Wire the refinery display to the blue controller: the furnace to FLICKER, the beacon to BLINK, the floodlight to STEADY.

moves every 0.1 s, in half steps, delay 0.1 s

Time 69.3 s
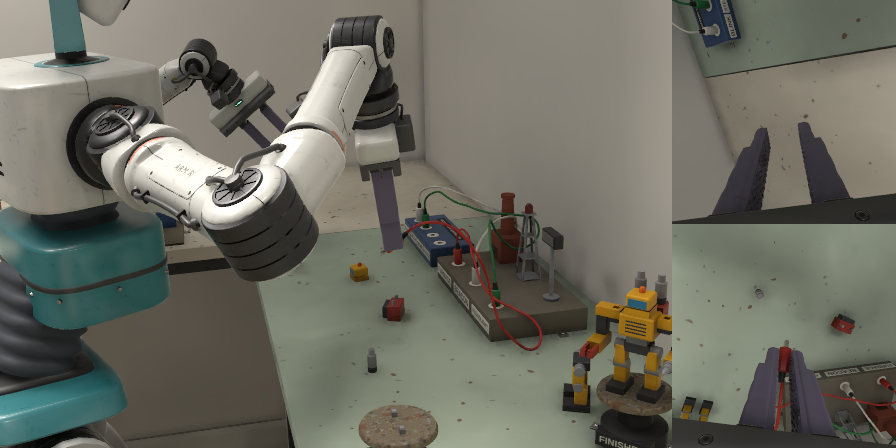C518 R517590515521595523501476597012e484554435 L475598663561577517422563495031e371584667

R550482596507520458500
R553484598503518460500
R554488600498516462500e583442607
R547496604495512466500
R536502608494510472500
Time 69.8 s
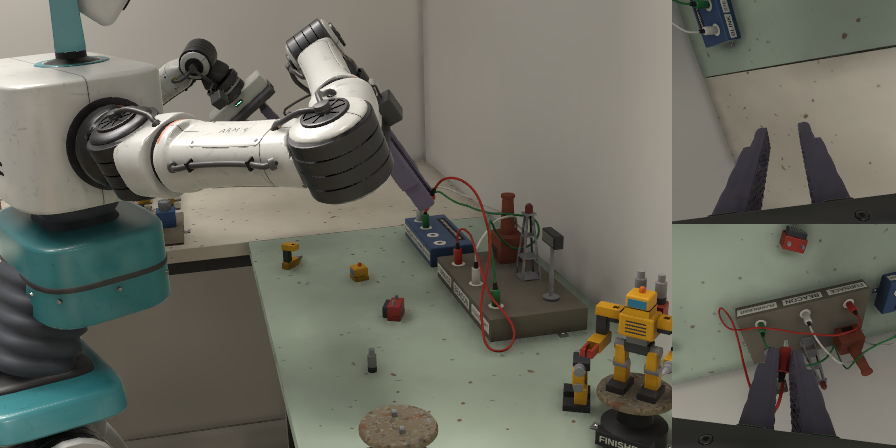C518 R529585540555581518508473596012e501543454 L475598663561577517422563495031e371584667

R521516609491508475500
R510524611489506476500
R504534609489504479500
R504544605488502482500
R506556599486500483500
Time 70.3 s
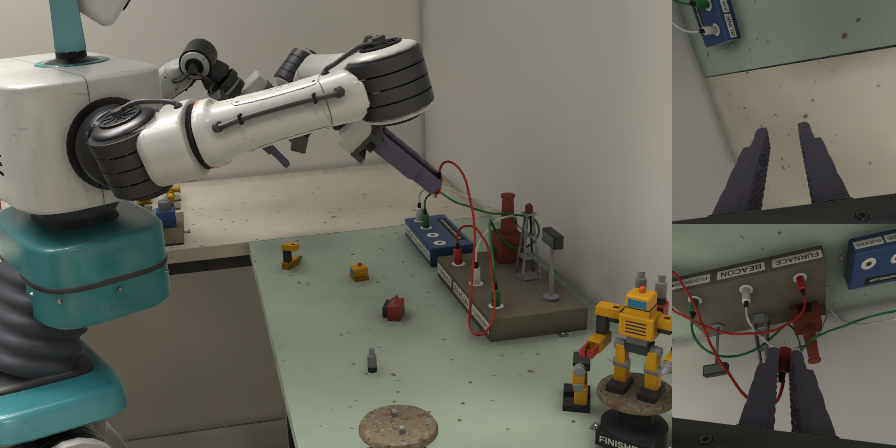C518 R535591573575566507509480597012e514537505 L475598663561577517422563495031e371584667

R510564595485498485500
R512566589483496486500
R512566580481494490500
R510560565482494496500
R509550550484494500500
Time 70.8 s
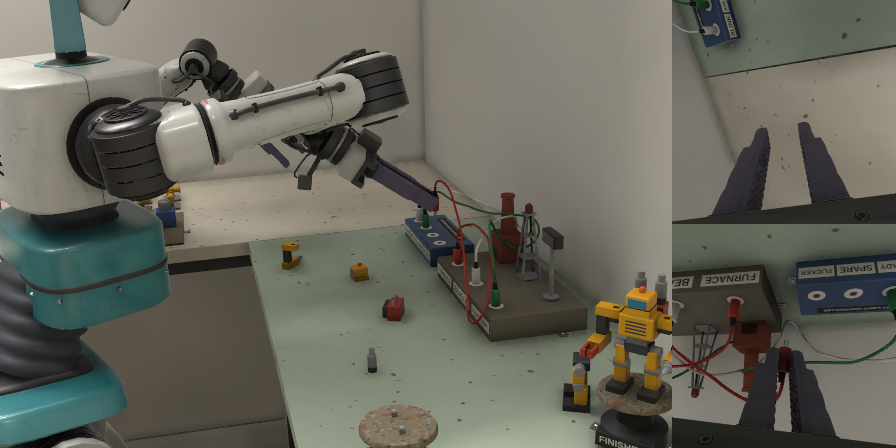C518 R537606596582557500506492600012e508545530 L475598663561577517422563495031e371584667

R508542527488496502500
R507534510492496502500
R505518502
R502506499
hold
